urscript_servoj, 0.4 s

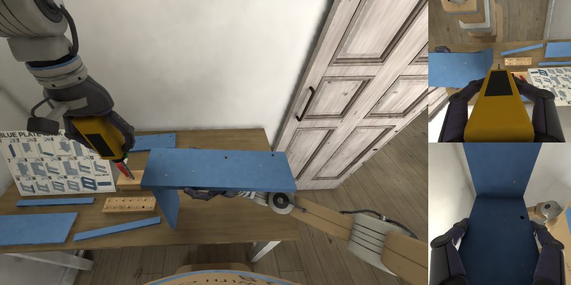R joints 27 18 -66 75 -2 60 -52, 337 48 380, 3 84 54, -100 4 0, 103, tips 0 -60 146, 0 59 146. L joints 143 24 -119 114 -65 43 87, 331 203 481, -2 -1 -100, 0 100 -1, 35, tips 0 26 145, 0 -26 146. Torso joints 687. Base. Camera 94 1 754, 66 -3 -75, -4 -100 0
servoj([0.4793, 0.3063, -1.1507, 1.3045, -0.0329, 1.0409, -0.9049]) # right
rq_move(47) # right
set_thumb([0.000, -0.060, 0.146]) # right
set_index([0.000, 0.059, 0.146]) # right
servoj([2.4951, 0.4114, -2.0805, 1.9843, -1.1413, 0.7439, 1.5188]) # left
rq_move(185) # left
set_thumb([0.000, 0.026, 0.145]) # left
set_index([0.000, -0.026, 0.146]) # left
set_torso([0.687])
set_base([0.000, 0.000, 0.0000])

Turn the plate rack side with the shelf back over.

servoj([0.5128, 0.4532, -1.0390, 1.5275, -0.0662, 0.9161, -0.7786]) # right
rq_move(78) # right
set_thumb([0.000, -0.015, 0.142]) # right
set_index([0.000, -0.006, 0.131]) # right
servoj([2.4960, 0.4057, -2.0814, 1.9794, -1.1441, 0.7497, 1.5160]) # left
rq_move(215) # left
set_thumb([0.000, -0.012, 0.126]) # left
set_index([0.000, 0.026, 0.114]) # left
set_base([0.000, 0.000, 0.0002])
